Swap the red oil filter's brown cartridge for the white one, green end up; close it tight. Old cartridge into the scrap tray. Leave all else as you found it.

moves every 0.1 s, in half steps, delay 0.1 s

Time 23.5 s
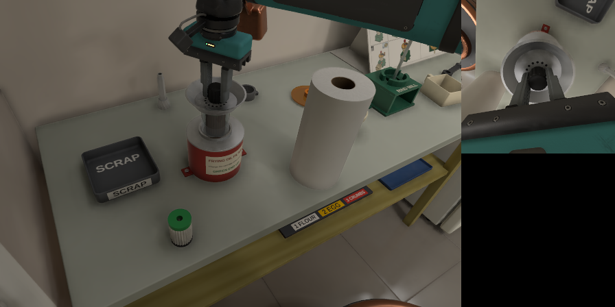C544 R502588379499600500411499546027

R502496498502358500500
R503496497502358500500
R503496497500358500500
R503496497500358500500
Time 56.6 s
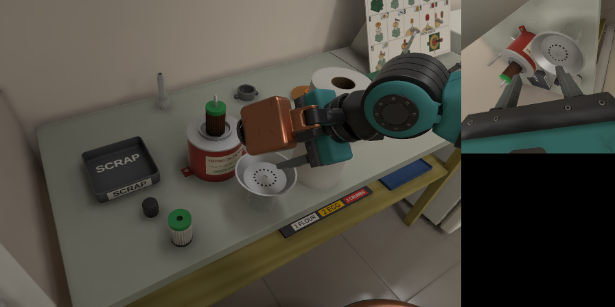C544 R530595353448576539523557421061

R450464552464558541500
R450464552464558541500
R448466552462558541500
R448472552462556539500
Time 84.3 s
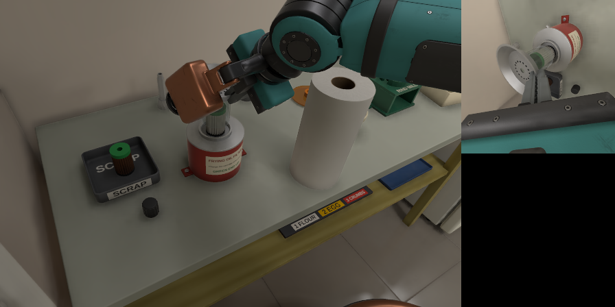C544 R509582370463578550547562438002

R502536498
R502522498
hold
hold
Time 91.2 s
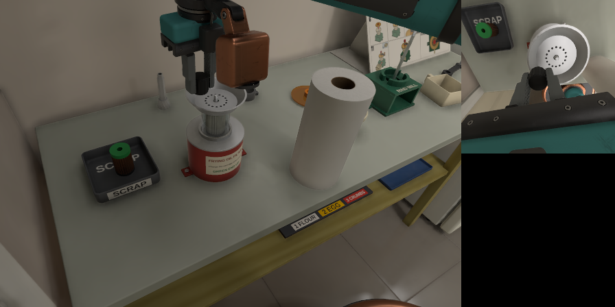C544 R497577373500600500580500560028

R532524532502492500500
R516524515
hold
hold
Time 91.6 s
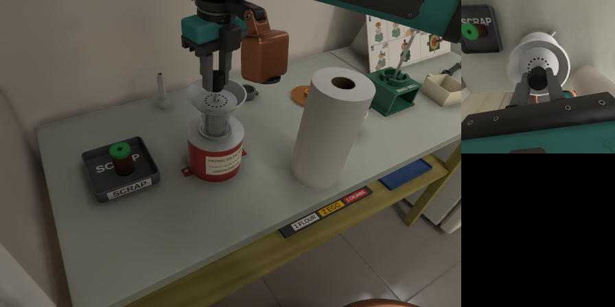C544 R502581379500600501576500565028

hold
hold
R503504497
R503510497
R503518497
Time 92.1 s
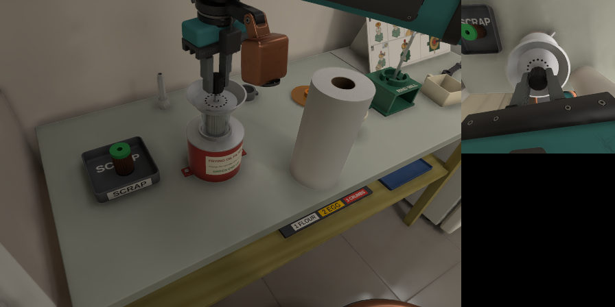C544 R502582379500600501576500565028

R503520497498500500500
R504520499
R502514500
R502508500
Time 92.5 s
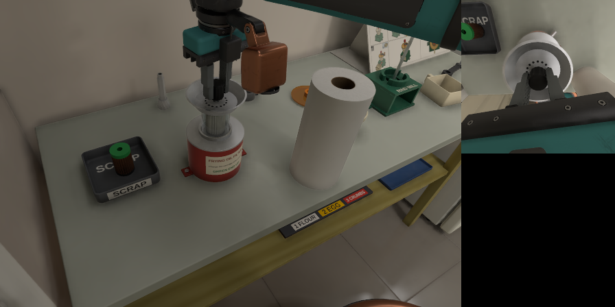C544 R502586379500600500576500565028

hold
hold
R504500499502546500500
R504500499502592500500
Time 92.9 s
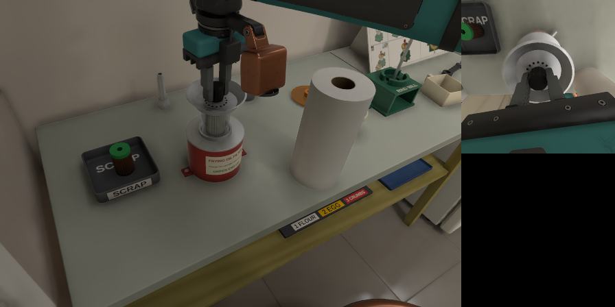C544 R502587379500600500577500564028

R504500499502630500500
R504500499500640500500
R504500499500644500500
R504500499500644500500
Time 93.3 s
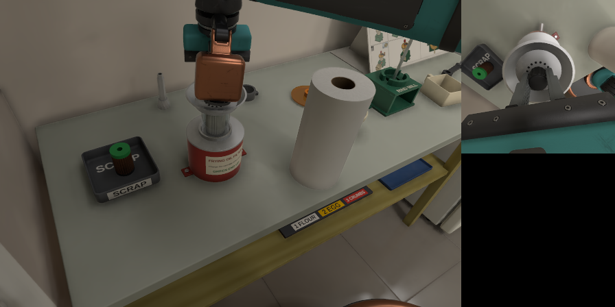C544 R502587379500600500600500498028

R504500499500644500500
R504500499500642500500
R504500499500642500500
R504500499500644500500
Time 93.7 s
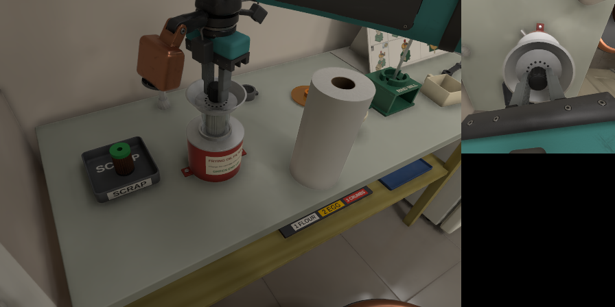C544 R502587379500600500566500425028

R504500499500644500500
R504500499500644500500
R504500499500644500500
R504500499500644500500
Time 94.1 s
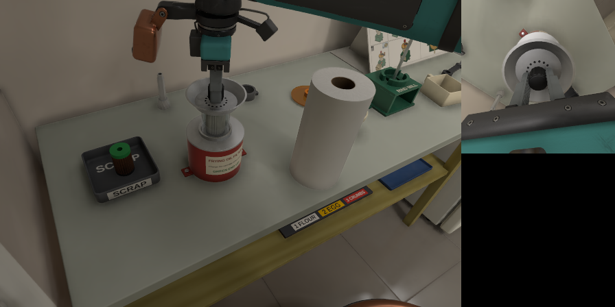C544 R502587379500600500488500401028

R502500500500644500500
R502500500500644500500
R502500500500644500500
R502500500500644500500
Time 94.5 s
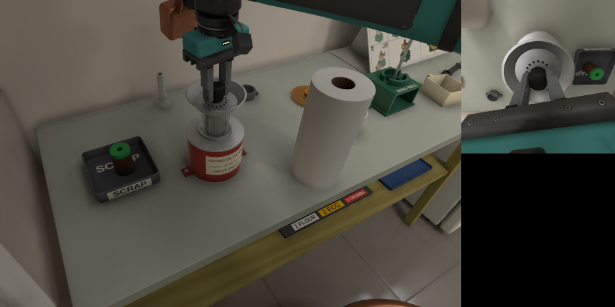C544 R502587379500600500418500442028

R502500502500644500500
R504500501500644500500
R504500501500644500500
R504500501500644500500
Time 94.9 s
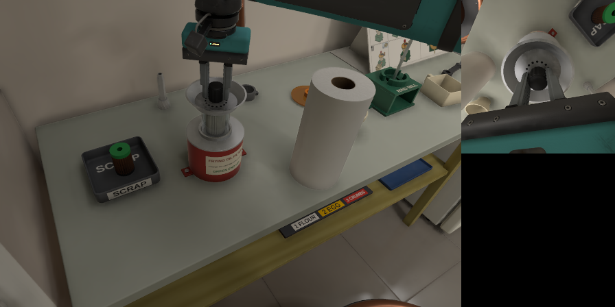C544 R502587379500600499403500522028

R502500502500644500500
R502500500500644500500
R504500499500642500500
R504500501500642500500
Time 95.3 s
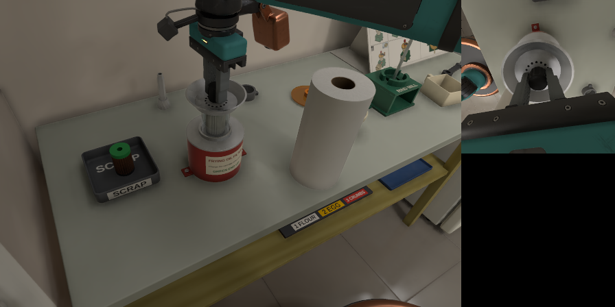C544 R502587379500600499451500587028

R504500501500644500500
R504500501500636500500
R504500501500598500500
hold
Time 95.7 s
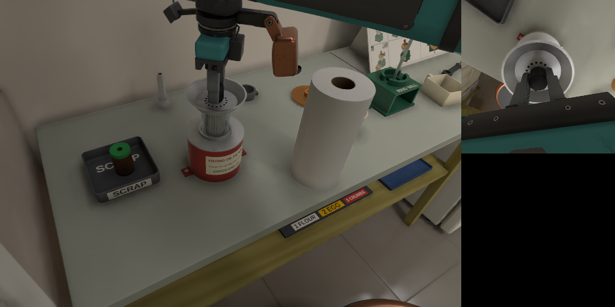C544 R502587379499600500529500596028

hold
hold
R504500499502502500500
hold
hold
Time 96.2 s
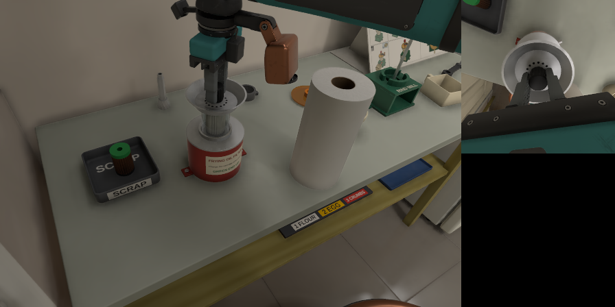C544 R502587379499600500542500591028

hold
R502496498500500500500
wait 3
R502498498500500500510
R502498498500500500508
hold
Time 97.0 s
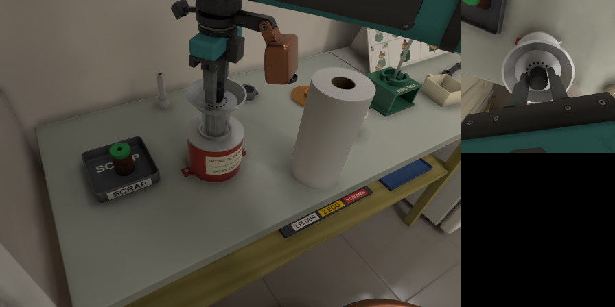C544 R502587379499600500543500590037

R504496499
R504496499500484500500
R504498499502444500500
R502500500502402500500
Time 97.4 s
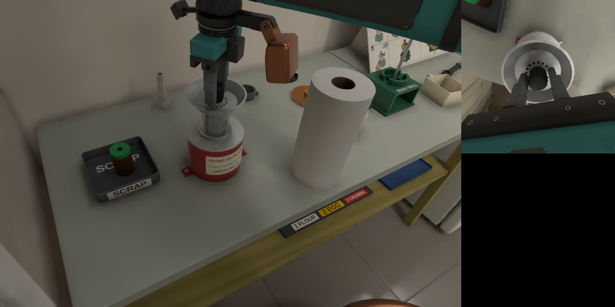C544 R502587379500600500538500592036

R502500500500374500500
R502498500500362500500
R504498499500358500500
R503496497500358500500
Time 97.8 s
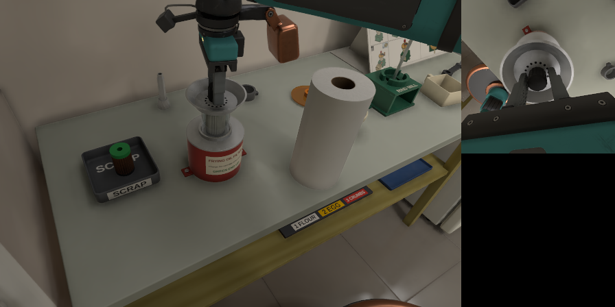C544 R502587379500600499468501595036

R503496497500358500500
R502496498500358502500
R502496498500358502500
R502496498500358502500
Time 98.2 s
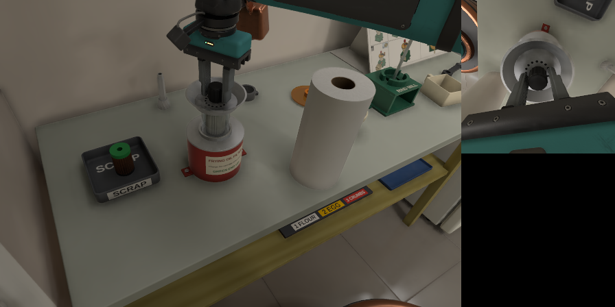C544 R502587379500600499408501540036

R503496497502358502500
R504498499502358500500
R504498499500358500500
R502498500500358500500
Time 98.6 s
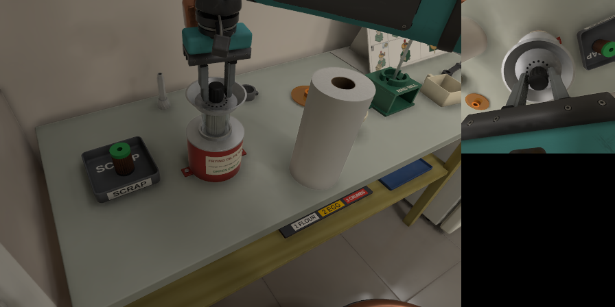C544 R503587379501600500409500459036

R502496498500358500500
R502496498500358502500
R502496498500358500500
R502498500498358500500
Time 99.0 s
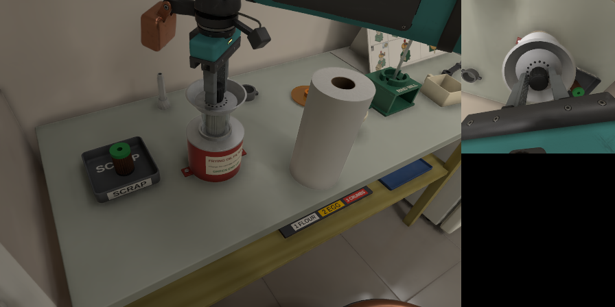C544 R502587379501600500470500405036

R502498500500358500500
R504496499500358500500
R503496497500358500500
R502496498500356500500
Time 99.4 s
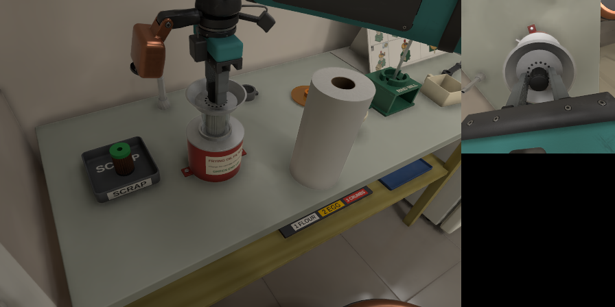C544 R502587379500600501550500414036

R502498498500356500500
R502498500500358498500
R502496500500358498500
R502496500500358498500
